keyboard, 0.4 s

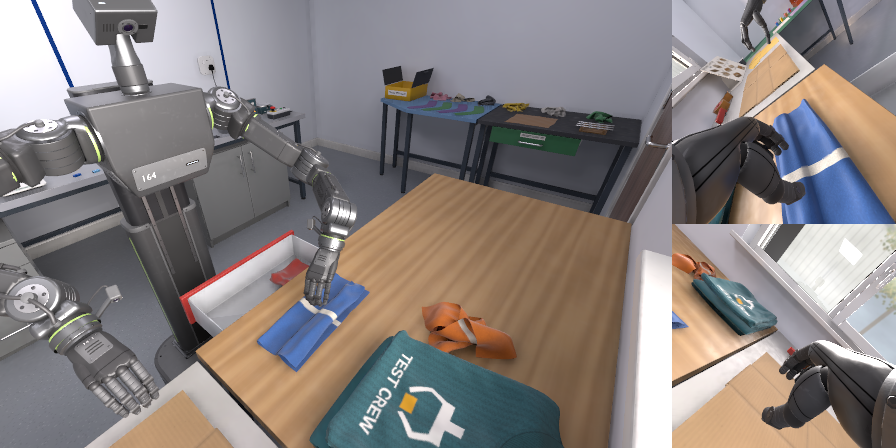R -324 488 283, 26 95 -15, 82 -30 -49, 46, tips 13 10 105, 18 69 106, 3 69 106, -11 69 102, -23 70 92. L -59 563 568, 0 100 -1, 45 1 89, 45, tips 13 -11 104, 18 -69 105, 4 -70 105, -10 -70 102, -22 -69 93. Base. Camera 1412, -1 54 84, 100 3 0

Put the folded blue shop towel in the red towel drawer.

R> a20 r5 s18 k1 q1 l1 x5 thumb 0 2 0 index -1 -1 -1 middle 0 -2 -1 L> a6 f1 s5 e7 little 0 2 1
